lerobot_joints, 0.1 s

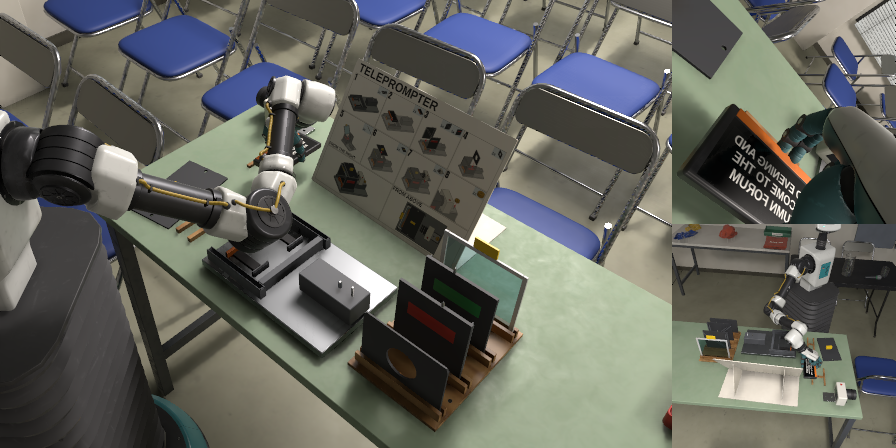R joints 21 52 90 77 -77 -57, 504 -448 79, 18 -9 -98, 58 81 3, 66, tips 14 3 124, 24 84 125, 7 84 125, -10 41 57, -21 38 54. Torso joints 317. Base. Camera -761 -631 1067, 72 4 -69, 6 -100 0
{"j1.pos": 21.4, "j2.pos": 51.6, "j3.pos": 90.0, "j4.pos": 76.7, "j5.pos": -76.8, "j6.pos": -56.8, "grip.pos": 68, "thumb_x.pos": 14.3, "thumb_y.pos": 3.2, "thumb_z.pos": 124.3, "index_x.pos": 24.0, "index_y.pos": 83.9, "index_z.pos": 125.4, "middle_x.pos": 6.7, "middle_y.pos": 83.6, "middle_z.pos": 125.2, "ring_x.pos": -9.6, "ring_y.pos": 40.6, "ring_z.pos": 57.5, "little_x.pos": -20.7, "little_y.pos": 38.5, "little_z.pos": 53.6, "t1.pos": 317.3, "forward.pos": 0.0, "left.pos": 0.0, "turn_left.pos": 0.0}

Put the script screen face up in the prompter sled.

{"j1.pos": 19.2, "j2.pos": 58.0, "j3.pos": 96.4, "j4.pos": 83.9, "j5.pos": -80.4, "j6.pos": -59.9, "grip.pos": 53, "thumb_x.pos": 18.2, "thumb_y.pos": 49.0, "thumb_z.pos": 115.2, "index_x.pos": 22.4, "index_y.pos": 63.7, "index_z.pos": 122.5, "middle_x.pos": 5.4, "middle_y.pos": 63.0, "middle_z.pos": 119.8, "ring_x.pos": -9.8, "ring_y.pos": 40.3, "ring_z.pos": 57.7, "little_x.pos": -20.2, "little_y.pos": 38.4, "little_z.pos": 54.0, "t1.pos": 317.4, "forward.pos": 0.0, "left.pos": 0.0, "turn_left.pos": 0.0}
